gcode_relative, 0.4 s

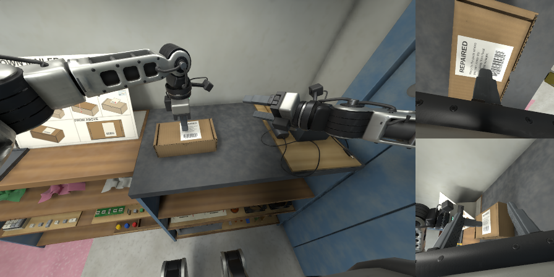R 466 -192 989, 74 61 -28, 19 -59 -78, 76. L 497 20 909, 0 0 -100, -100 -2 0, 0. Base. Camera 120 -11 1235, 69 -9 -72, -13 -99 0

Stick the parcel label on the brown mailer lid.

T1 G91 G1 X9.7 Y-43.4 Z5.8 A-21.1 B-5.2 C-8.1 S76.2
T2 G91 G1 X4.3 Y3.2 Z-1.2 A0.1 B0.1 C0.0 S32.5
